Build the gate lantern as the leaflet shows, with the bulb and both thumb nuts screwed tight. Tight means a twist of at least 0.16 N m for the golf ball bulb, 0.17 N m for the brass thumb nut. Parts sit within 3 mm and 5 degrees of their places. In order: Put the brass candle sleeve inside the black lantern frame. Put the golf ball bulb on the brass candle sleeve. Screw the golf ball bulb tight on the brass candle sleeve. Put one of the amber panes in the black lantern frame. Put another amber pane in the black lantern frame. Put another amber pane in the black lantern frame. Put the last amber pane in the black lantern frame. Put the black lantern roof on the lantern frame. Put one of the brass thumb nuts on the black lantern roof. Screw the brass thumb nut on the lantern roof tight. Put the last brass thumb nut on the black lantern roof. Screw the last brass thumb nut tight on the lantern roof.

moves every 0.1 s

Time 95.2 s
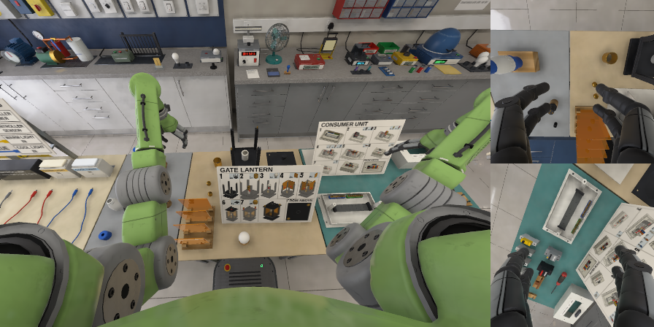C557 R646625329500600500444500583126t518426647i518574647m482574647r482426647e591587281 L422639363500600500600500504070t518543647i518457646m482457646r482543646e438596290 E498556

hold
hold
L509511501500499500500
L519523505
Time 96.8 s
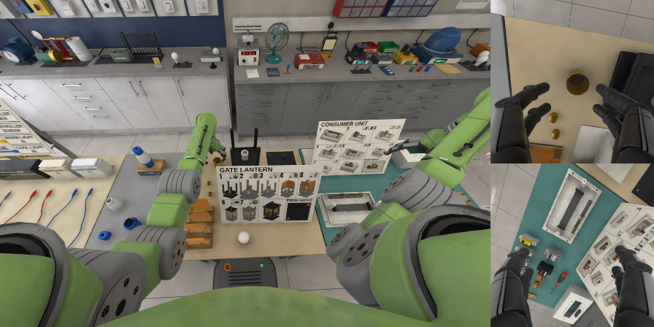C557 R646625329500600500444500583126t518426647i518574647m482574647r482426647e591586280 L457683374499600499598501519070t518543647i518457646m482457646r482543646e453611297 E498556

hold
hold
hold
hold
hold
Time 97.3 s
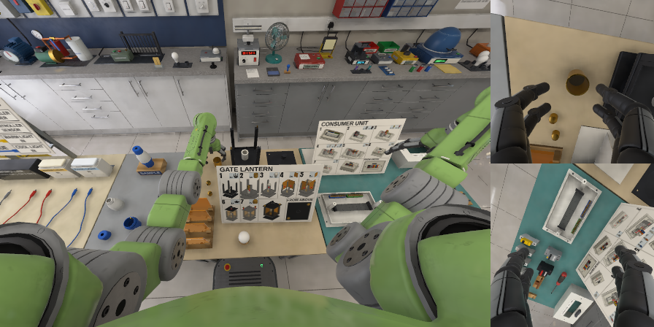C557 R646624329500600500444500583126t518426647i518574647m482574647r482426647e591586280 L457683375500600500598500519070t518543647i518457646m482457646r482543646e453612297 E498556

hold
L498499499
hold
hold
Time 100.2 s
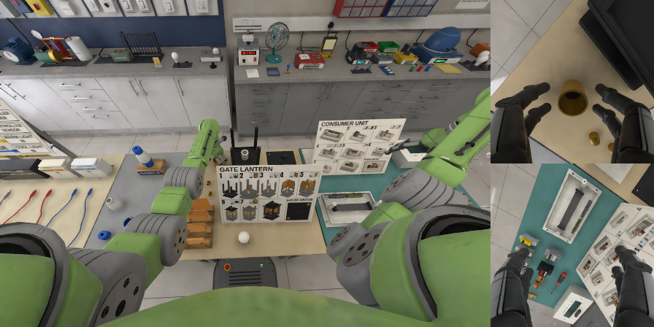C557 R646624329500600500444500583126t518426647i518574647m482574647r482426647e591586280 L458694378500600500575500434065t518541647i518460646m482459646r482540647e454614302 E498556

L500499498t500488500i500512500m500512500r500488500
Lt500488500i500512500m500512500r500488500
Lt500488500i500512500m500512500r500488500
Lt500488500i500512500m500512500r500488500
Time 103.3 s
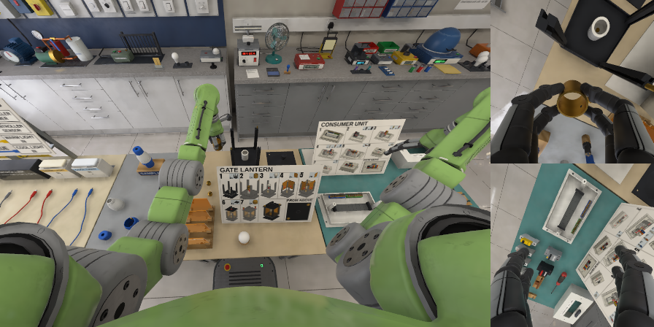C557 R646625329500600500444500583126t518426647i518574647m482574647r482426647e591586280 L466653377500600500548500412022t519519645i518481645m482479646r482520645e457601301 E498556

L546471502500517500500
Re501499501 L549482502500517500500e525486511
L547500501500516500500
L541516501500515499500i501518493m501521492r501480493
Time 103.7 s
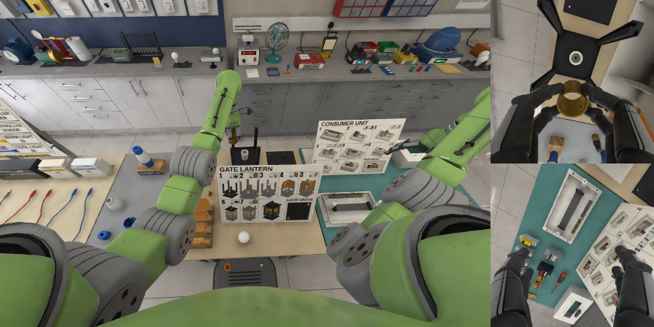C557 R646624329500600500444500583126t518426647i518574647m482574647r482426647e590585280 L486644379500600500525500403022t519519645i518481645m482479646r482520645e467594305 E498556

L531533500500513499500i501518493m501521492r501480493
L520543499500511499500i501518493m501521492r501480493
L510542497501509499500i501518493m501521492r501480492
L504532498501506499500i501518493m501521492r501480492
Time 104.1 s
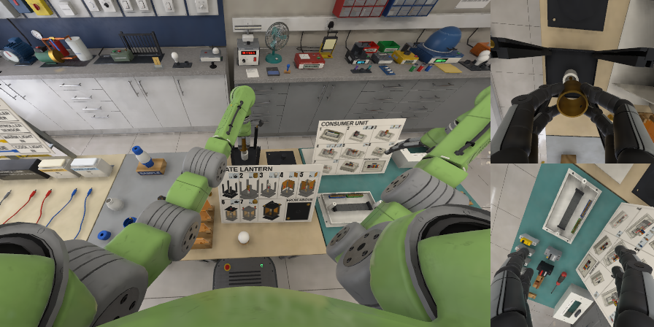C557 R646624329500600500444500583126t518426647i518574647m482574647r482426647e590585280 L496660379500600499509499400022t519519645i518481645m482480646r482520645e472600306 E498556

L500519498501503500500i501518493m501521492r501480492
Li502518493m502521492r502480492
Li502518493m502521492r502480492
Li502518493m502521492r502480492
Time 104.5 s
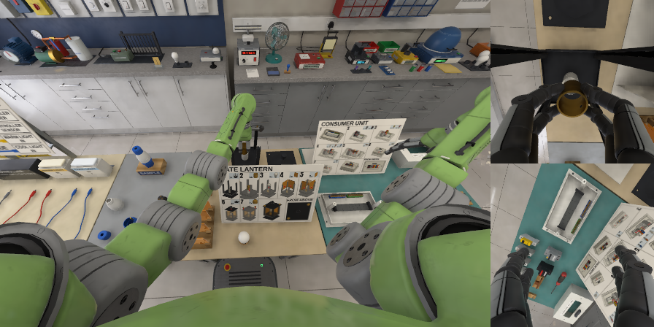C557 R646624329500600500444500583126t518426647i518574647m482574647r482426647e590585280 L497665379500600499506499400022t519519645i518481645m482480646r482520645e472602306 E498556

Li502518493m502521492r502480492
Lt498487495i502518493m502521492r502480492
Li502518493m502521492r502480492
Li502518493m502521492r502480493
L499500498i502518493m502521492r502480493
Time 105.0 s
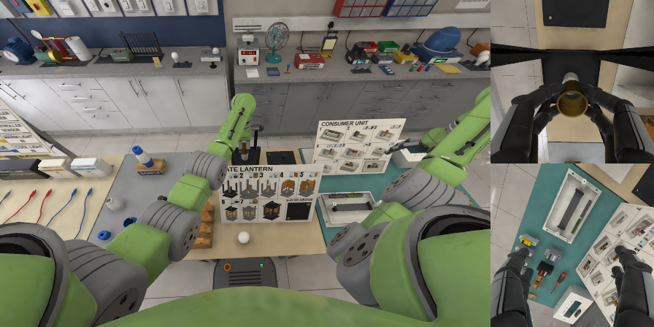C557 R646624329500600500444500583126t518426647i518574647m482574647r482426647e590585280 L496665379500600500506500400023t519519645i518481645m482479646r482520645e472602306 E498556

L501502500i502518493m502521492r502480493
L502504501i502518493m502521492r502480493
L501504501i502518493m502521492r502480492
L500503500i502518493m502521492r502480492
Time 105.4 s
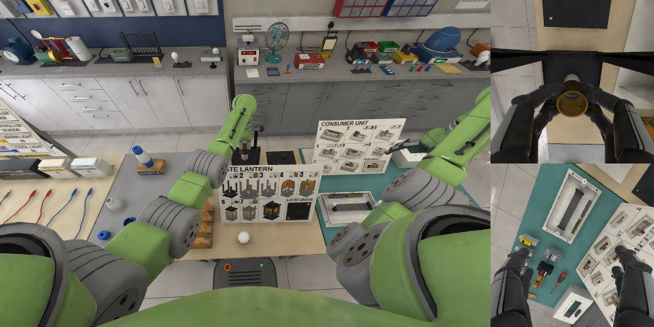C557 R646624329500600500444500583126t518426647i518574647m482574647r482426647e590585280 L497666380500600500506500400023t519519645i518481645m482479646r482520646e473601307 E498556

L499502499i502518493m502521492r502480492
L499502498i502518493m502521492r502480492
L498503498i502518493m502521491r502480492
L499504498i502518493m502521491r502480492
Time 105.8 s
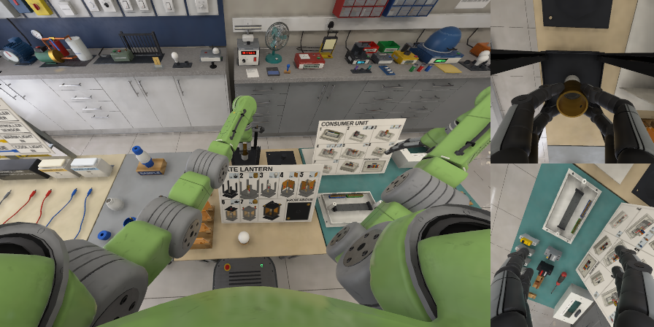C557 R646624329500600500444500583126t518426647i518574647m482574647r482426647e590585280 L497668380500600500506500400023t519519645i518481645m482479646r482520646e473602307 E498556

L499506498i502518493m502521491r502480492
L499508498i502518493m502521492r502480492
L499506498i502518493m502521492r502480492
Li502518493m502521492r502480492
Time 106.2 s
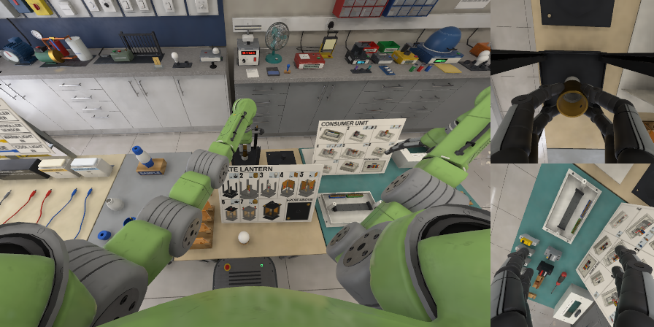C557 R646624329500600500444500583126t518426647i518574647m482574647r482426647e590585280 L497671380500600499506499400023t519519645i518481645m482479646r482520646e473602307 E498556

Li502518493m502521492r502480492
L498498498i502518493m502521491r502480492
L498500498i502518493m502521491r502480492
L499508498i502518493m502521491r502480492
L499516498i502518493m502521492r502480492
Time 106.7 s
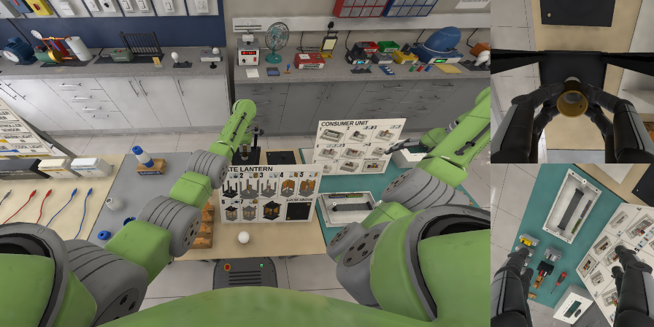C557 R646624329500600500444500583126t518426647i518574647m482574647r482426647e590585280 L497672380500600500506500400023t519519645i518481645m482479646r482520646e473603307 E498556

L499517498i502518493m502521492r502480492
L499512499501500499500i502518493m502521492r502480492
L499509498i502518493m502521492r502480492
L498508498i502518493m502521491r502480492
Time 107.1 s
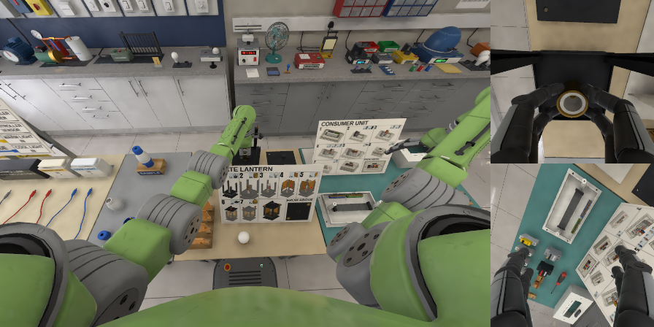C557 R646624329500600500444500583126t518426647i518574647m482574647r482426647e590585280 L497679380501600500506500400023t519519645i518481645m482479646r482520646e473604307 E498556

L499504498i502518493m502521491r502480492
Li502518493m502521491r502480492
Li502518493m502521492r502480492
Li502518493m502521492r502481493
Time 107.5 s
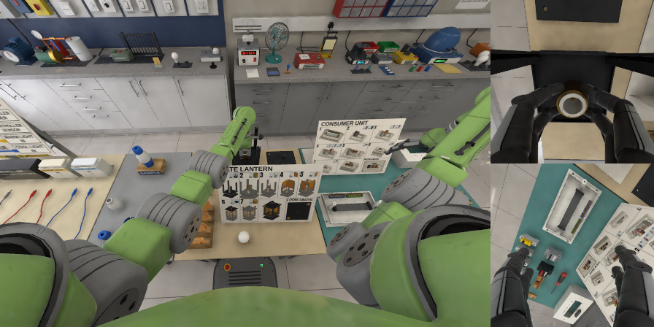C557 R646624329500600500444500583126t518426647i518574647m482574647r482426647e590585280 L498680381501600500506500400023t519519645i518481645m482480645r482520645e473604308 E498556

Lt499490497i502514496m502516495r502485495
Lt500497499i501505499m501506499r501495499
Lt500501500i500499500m500499500r500501500
Lt500501500i500499500m500499500r500501500
Lt500502500i500498500m500498500r500501500
L498501497t500502500i500498500m500498500r500501500
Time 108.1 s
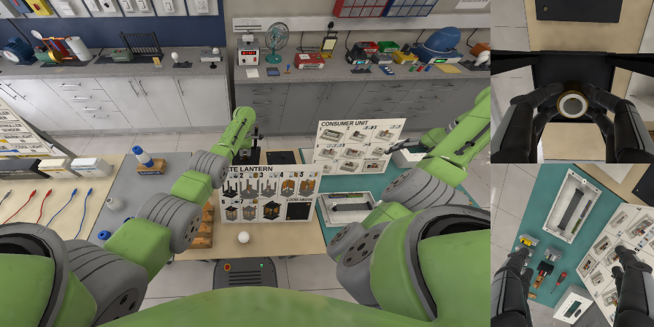C557 R646624329500600500444500583126t518426647i518574647m482574647r482426647e590585280 L498680381501600500506500400027t519521646i518479646m482477646r482523646e473604308 E498556

Lt499506500i500494500m500495500r500505500
Lt499514500i500486500m500487500r500513500
Lt499518500i500482500m500483500r500517500
L499499498t500513500i500486500m500487500
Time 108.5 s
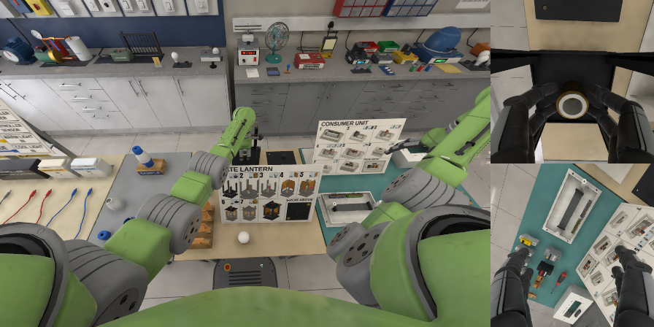C557 R646624329500600500444500583126t518426647i518574647m482574647r482426647e590585280 L497680380501600500506500400051t518534646i518467646m482466646r482533646e473605307 E498556

Lr500508500
Li500498501
L499496498t500500501i500499501r500501501
L499483498
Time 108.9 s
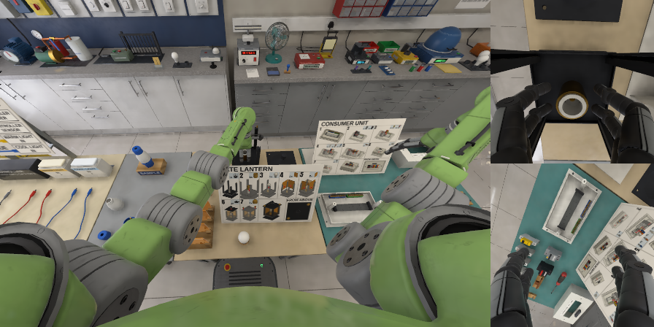C557 R646624329500600500444500583126t518426647i518574647m482574647r482426647e590585280 L497680380501600500506500400065t518540646i518459647m482460646r482540646e473604307 E498556

L498469497
L499456492500501500500
L499450486500502500500e499495491
L499446483500503500500e500492491
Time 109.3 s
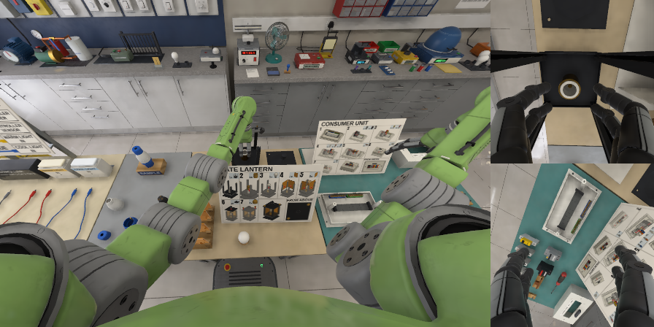C557 R646625329500600500444500583126t518426647i518574647m482574647r482426647e590585280 L498665378501600501505501400065t518540647i518459647m482459646r482540647e472604303 E498556

L499446482499503500500e500486493
L499447482498503501500
L499447483498503501500
L500447484499503500500
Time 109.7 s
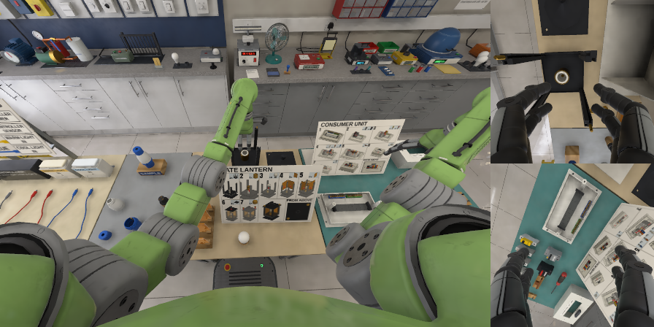C557 R646625329500600500444500583126t518426647i518574647m482574647r482426647e590586280 L498644372500600501500501400065t518540647i518459647m482459646r482540647e472598300 E498556

L500449484499503500500
L499457485
L499467488499501500500
L499481492
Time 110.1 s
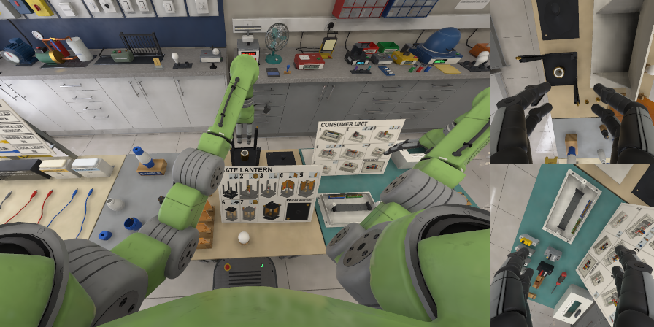C557 R646626329500600500444500583126t518426647i518574647m482574647r482426647e590586280 L498627367501600501497501400065t518540647i518459647m482459646r482540647e471587296 E498556

hold
hold
hold
hold
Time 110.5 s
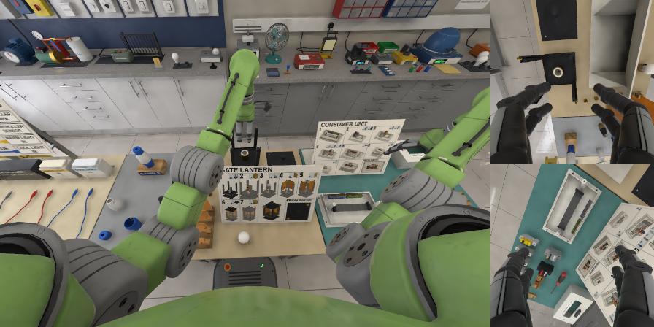C557 R646626329500600500444500583126t518426647i518574647m482574647r482426647e590586280 L498624366501600501497501400065t518540647i518459647m482459646r482540647e472586296 E498556

hold
B496500500
B486500500
B471499500
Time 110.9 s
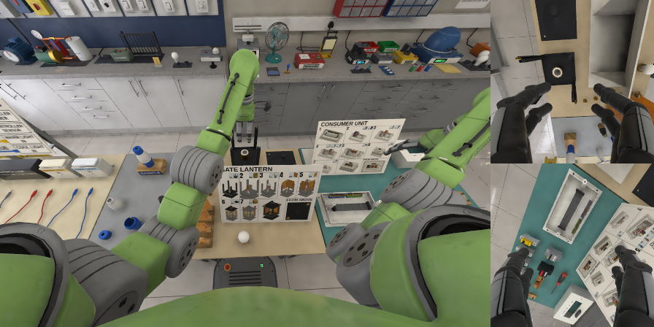C557 R646626329500600500444500583126t518426647i518574647m482574647r482426647e590586278 L498625365501600500497500400065t518540647i518459647m482459646r482540647e472585294 E498556

B456499500
B445498500
B440498500
B440498500
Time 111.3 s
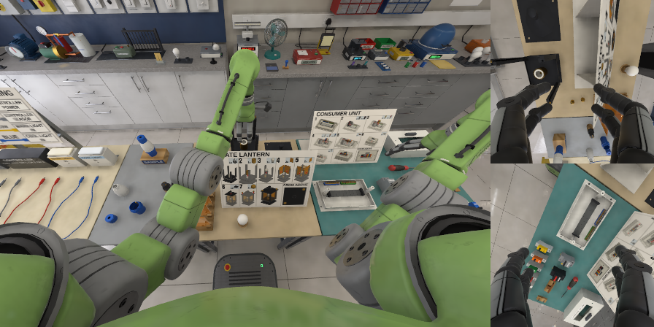C557 R646625328500600500444500583126t518426647i518574647m482574647r482426647e590586279 L498624364501600501497501400065t518540647i518459647m482459646r482540647e472585294 E498556

B444499500
L497503506499500500500 B454499500
B468499500
B484500500
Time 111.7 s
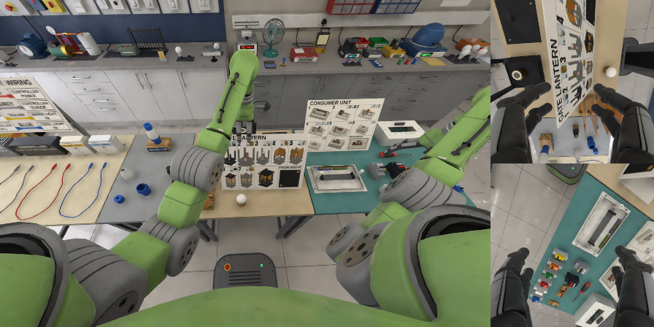C556 R645625331500600501444499583126t518426647i518574647m482574647r482426647e590586284 L498624367500600501497501400065t518540647i518459647m482459646r482540647e471586300 E498556

hold
L499502505
hold
hold
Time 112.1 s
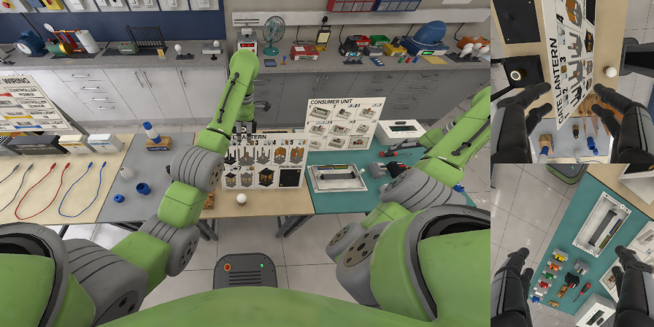C557 R646626330500600500444500583126t518426647i518574647m482574647r482426647e590586279 L498625366500600500497500400065t518540647i518459647m482459646r482540647e472585296 E498556

hold
hold
hold
hold
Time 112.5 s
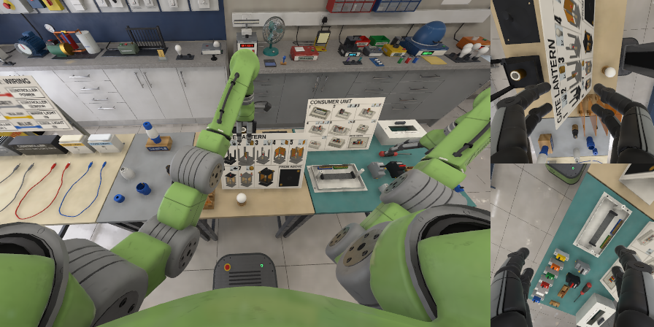C557 R646625329500600500444500583126t518426647i518574647m482574647r482426647e590586281 L498624366500600500497500400065t518540647i518459647m482459646r482540647e471585297 E498556

hold
hold
L497511487500496500500
L496525472500492500500
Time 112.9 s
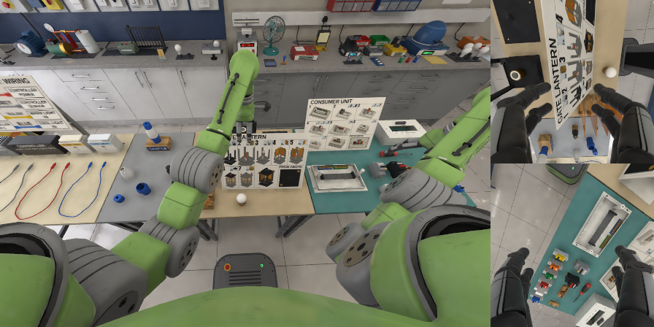C557 R646626329500600500444500583126t518426647i518574647m482574647r482426647e590586279 L498626364500600500499500400065t518540647i518459647m482459646r482540647e471587294 E498556

L495537460500488500500
L494542456500484500500
L494547456499480500500
L495548458499478500500
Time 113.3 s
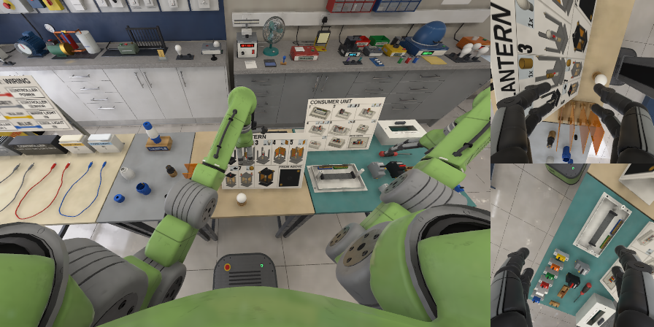C557 R646625329500600500444500583126t518426647i518574647m482574647r482426647e590586281 L496643348501600501521501402065t518540647i518459647m482459646r482540647e467601279 E498556

L495548459499478500500
L495547458499479501500
L494546457499480501500
L494545458499483500500
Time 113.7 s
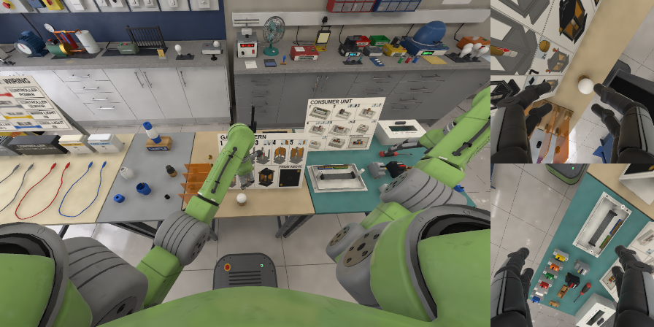C557 R646626330500600500444500583126t518426647i518574647m482574647r482426647e590586280 L495663331500600500549500413065t518540647i518459647m482459646r482540647e461611262 E498556

L495540468500487500500
L497534479500491500500
L498520490
L499507497
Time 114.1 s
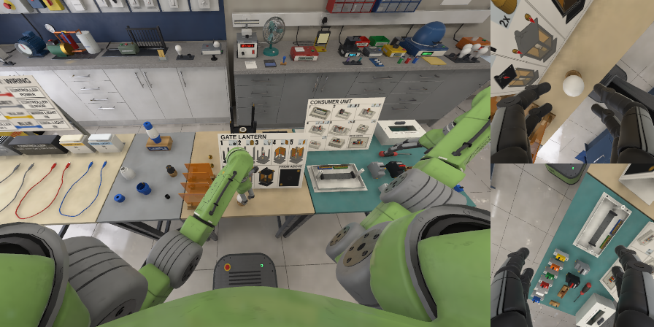C557 R646625330500600500444500583126t518426647i518574647m482574647r482426647e591586281 L494676322500600500561500421065t518540647i518459647m482459646r482540647e458617254 E498556

hold
hold
hold
hold
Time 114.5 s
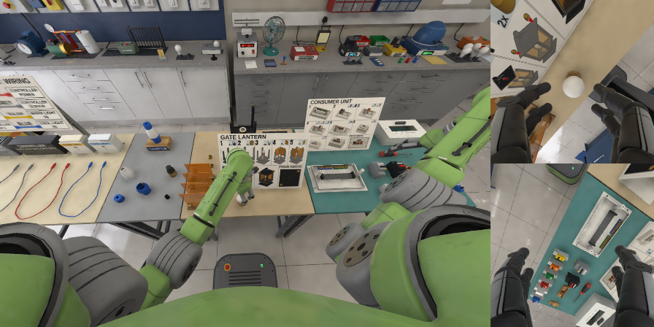C557 R646626330500600500444500583126t518426647i518574647m482574647r482426647e590586280 L494677322500600500561500421065t518540647i518459647m482459646r482540647e458617253 E498556

L498500498
L499501499
L499501499
R499499499
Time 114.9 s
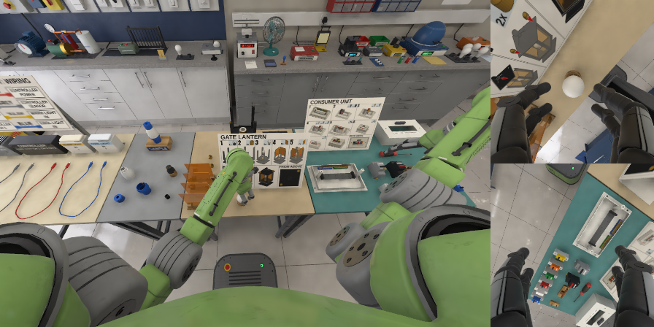C557 R646626330500600500444500583126t518426647i518574647m482574647r482426647e591586281 L494677322500600500561500421065t518540647i518459647m482459646r482540647e458617254 E498556

hold
hold
R499497498 L500507498
L501515498
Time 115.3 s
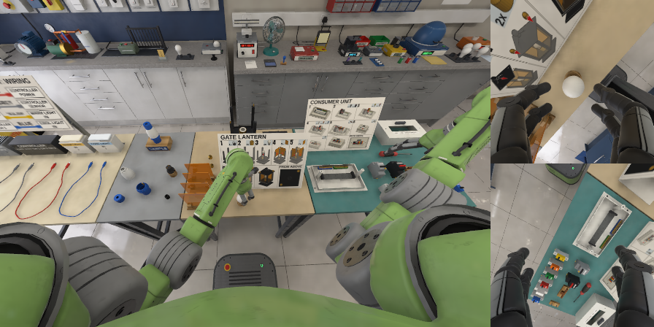C557 R646625330500600500444500583126t518426647i518574647m482574647r482426647e590586281 L494678322500600500561500421065t518540647i518459647m482459646r482540647e458618253 E498556

L501520499
L500519499
L500517499
L500514499
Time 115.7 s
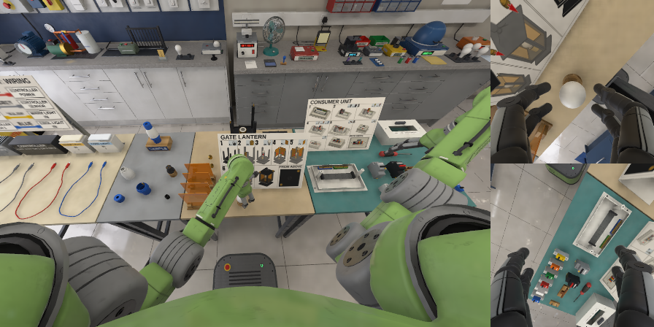C557 R646625330500600500444500583126t518426647i518574647m482574647r482426647e591586281 L495686322500600500561500421065t518540647i518459647m482459646r482540647e458621254 E498556

Re501499501 L499509499e500508500
hold
hold
hold
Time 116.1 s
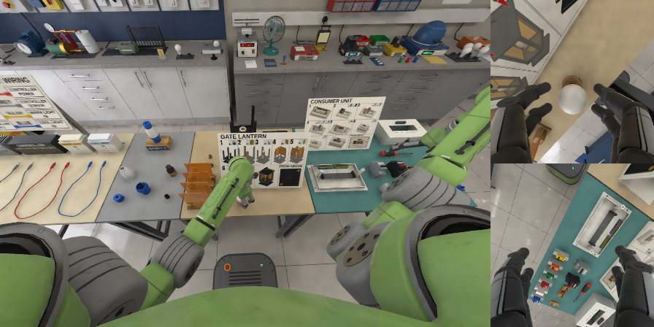C557 R646624330500600500444500583126t518426647i518574647m482574647r482426647e591585281 L495687322500600500561500421065t518540647i518459647m482459646r482540647e458622254 E498556

hold
hold
hold
L499500500
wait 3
Lt500494500i500506500m500506501r500494500
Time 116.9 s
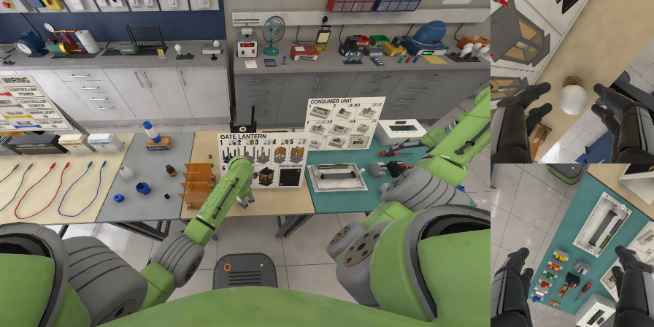C557 R646624330500600500444500583126t518426647i518574647m482574647r482426647e590585281 L495688322500600500561500421065t518540647i518459647m482459646r482540647e458622254 E498556

L500499499t500489500i500511500m500511501r500489500
Lt500488500i500512500m500512501r500488500
Lt500487500i500512500m500512500r500488500
Lt500487500i500513500m500513500r500487500
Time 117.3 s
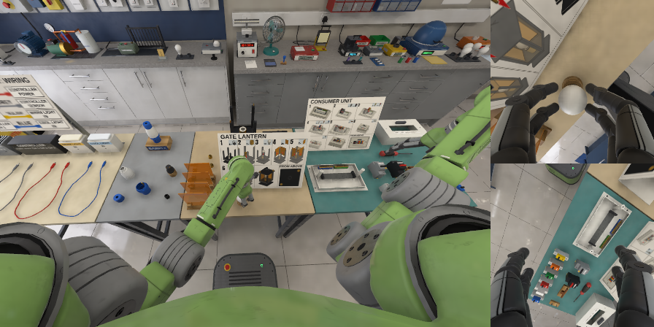C557 R646624330500600500444500583126t518426647i518574647m482574647r482426647e590585281 L495688322500600500561500421037t518525647i518472647m482472647r482527647e458622254 E498556

Lt500489500i500513500m500513500r500487500
Li500506500m500506500r500494500
Lt500498499i500502499m500503499r500497499
Lt500492497i500510496m500512496r500488496
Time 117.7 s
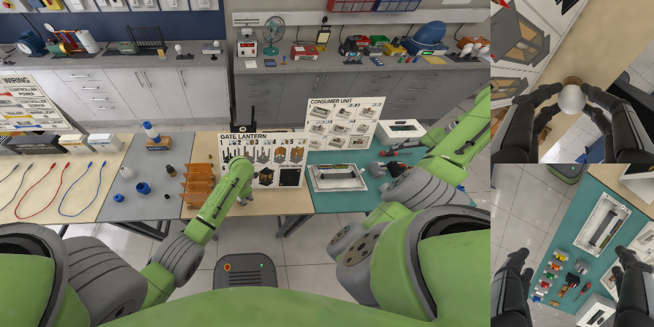C557 R646624330500600500444500583126t518426647i518574647m482574647r482426647e590585281 L495687322500600500561500421026t519520648i518478648m482476648r482522648e458622254 E498556

Lt500486494i500519492m500521492r500480492
Lt500482493i500525490m500527489r500475490
Lr500476489
Li500523491r500476490
hold
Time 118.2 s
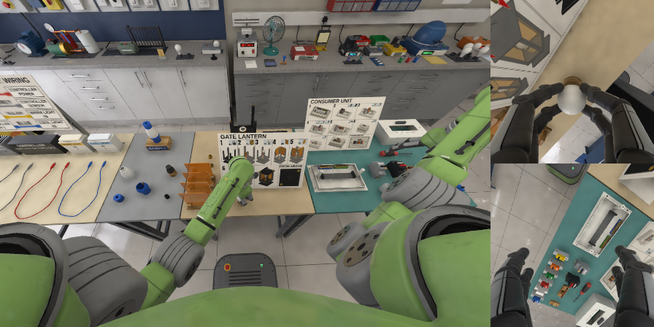C557 R646624330500600500444500583126t518426647i518574647m482574647r482426647e591585281 L495688322500600500561500421022t519518647i518480646m482478647r482521647e458622254 E498556

hold
hold
L499487499
L500473500
Re501499501 L502461503500502499500e503489506
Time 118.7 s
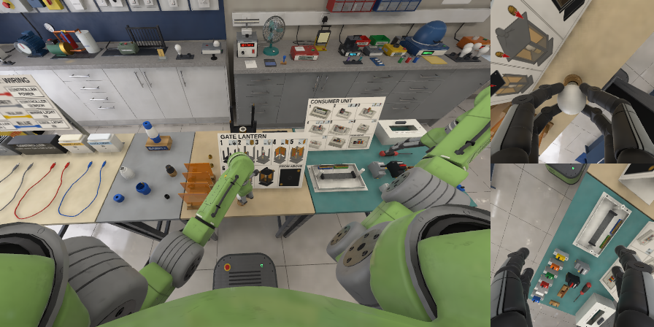C557 R646624330500600500444500583126t518426647i518574647m482574647r482426647e591585281 L495682322500600500561500421022t519518647i518480646m482478647r482520647e458620254 E498556

Re501498501 L504456508500504500500e507491512
L508451516500507500500
L512450523500509500500
L514449526500510500500
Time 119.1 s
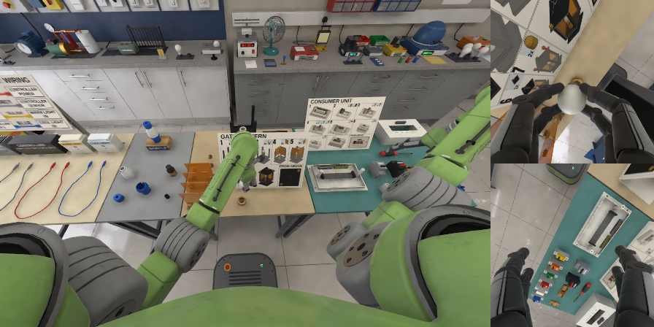C557 R646624330500600500444500583126t518426647i518574647m482574647r482426647e591584281 L498663329500600501553500415022t519518647i518480646m482478647r482520647e462613261 E498556

L514449527499511500500
L514449526499512500500
L513449525500513500500
L512449524501512500500
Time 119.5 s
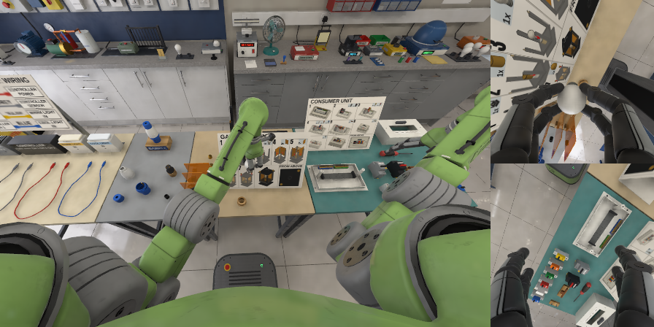C557 R646624329500600500444500583126t518426647i518574647m482574647r482426647e590584280 L504643340500600499538499408022t519518647i518480646m482479647r482520647e469599274 E498556

Re501499501 L512448524501511500500e517469530
L513448524501510499500
L513451524501509499500
R498499499 L510458520501507500500
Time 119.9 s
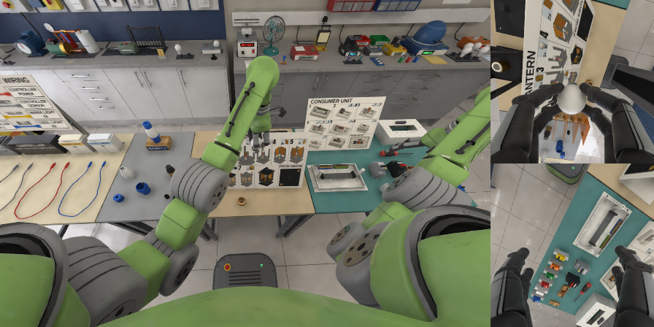C557 R646624329500600500444500583126t518426647i518574647m482574647r482426647e590584280 L510620352500600500523500403022t519518647i518480646m482479647r482520647e475584286 E498556

L507467514501505500500
L503481506
L500492501
hold
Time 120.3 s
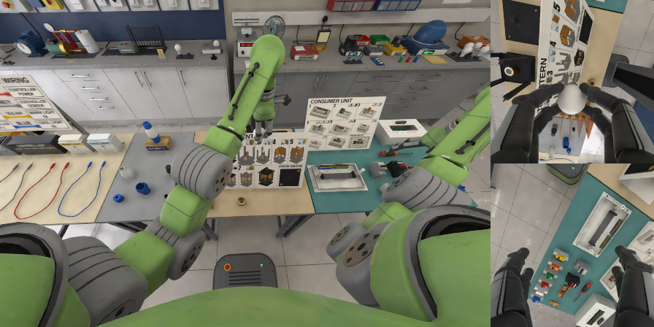C557 R645624329500600500444500583126t518426647i518574647m482574647r482426647e590584280 L512613355500600500520500402022t519518647i518480646m482479647r482520647e477576290 E498556

hold
hold
hold
B502499500
B510496500
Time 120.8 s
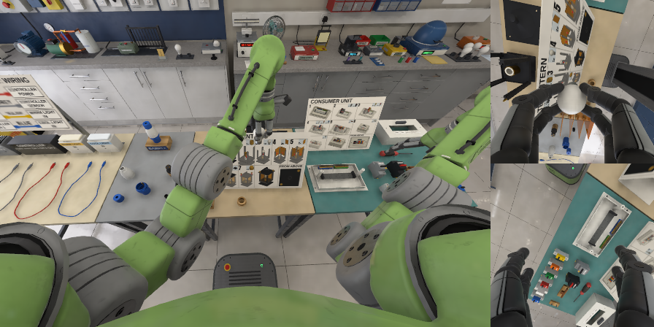C557 R646624329500600500444500583126t518426647i518574647m482574647r482426647e590584280 L512613355500600500520500402022t519518647i518480646m482479647r482520647e477577290 E498556

B522491500
B533487500
L501502505499500500500 B541484501
B546482501
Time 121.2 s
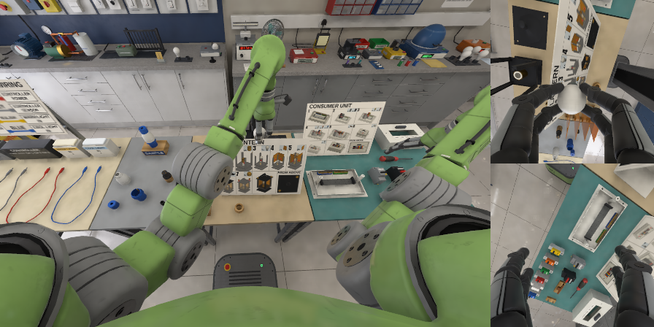C557 R646624330500600501444499583126t518426647i518574647m482574647r482426647e591584283 L512613356500600501520501402022t519518647i518480646m482479647r482520647e478577293 E498556

B548481501
Lt499484493i501523491m501525489r501476490 B545482500
L497498495i501523491m501525489r501476490 B539484500
Li501523491m501525489r501476490 B530487500
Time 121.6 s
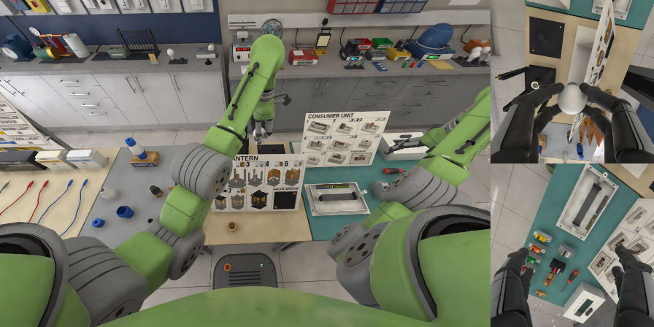C557 R645625328500600499444500583126t518426647i518574647m482574647r482426647e589584277 L512614354500600500520500402022t519518646i518480646m482479647r482520647e476576287 E498556

Li501522491m501525489r501476490 B520492500
Li501522491m501525489r501476490 B509497500
Li501522491m501525489r501476490
Li502522491m502525489r502476490
